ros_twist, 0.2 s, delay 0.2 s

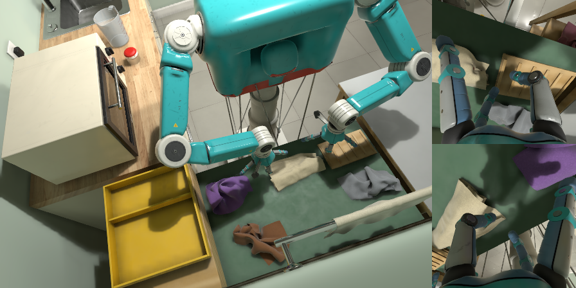R 294 -104 811, 0 6 -100, -99 -14 -1, 34, tips 0 -27 123, 96 0 109, 0 20 122, -96 0 109. L 292 157 821, 0 1 -100, -89 45 1, 30, tips 0 22 123, 93 0 112, 0 -22 123, -96 0 109. Base. Camera 670 -264 1773, -48 0 -88, 25 96 -14

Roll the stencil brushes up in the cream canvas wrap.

right_twist: {linear: {x: -0.018, y: 0.016, z: -0.019}, angular: {x: -0.08, y: -0.04, z: 0.39}}
right_gripper: {position: 0.015}
right_thumb: {thumb_x: 0.000, thumb_y: -0.009, thumb_z: 0.008}
right_index: {index_x: 0.004, index_y: 0.000, index_z: -0.004}
right_middle: {middle_x: 0.000, middle_y: 0.031, middle_z: 0.012}
right_ring: {ring_x: -0.007, ring_y: 0.000, ring_z: -0.010}
left_twist: {linear: {x: -0.003, y: -0.037, z: -0.023}, angular: {x: 0.01, y: -0.03, z: 0.13}}
left_gripper: {position: 0.030}
left_thumb: {thumb_x: 0.000, thumb_y: 0.000, thumb_z: 0.000}
left_index: {index_x: 0.000, index_y: 0.000, index_z: 0.000}
left_middle: {middle_x: 0.000, middle_y: 0.000, middle_z: 0.000}
left_ring: {ring_x: 0.000, ring_y: 0.000, ring_z: 0.000}
cmd_vel: {linear: {x: 0.000, y: 0.000}, angular: {z: 0.00}}
